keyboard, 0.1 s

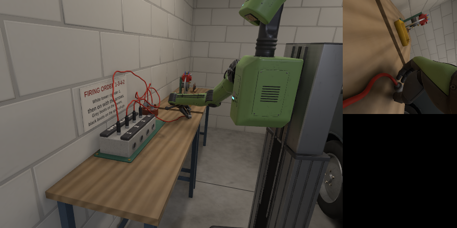R 142 499 1457, 57 82 2, 17 -14 98, 33, tips 14 23 124, 23 71 125, 6 72 125, -10 40 66. Base. Camera 516, 1 32 95, 100 -3 0

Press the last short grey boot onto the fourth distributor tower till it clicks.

> x1 thumb 0 2 0 index 0 -2 0 middle 0 -2 0
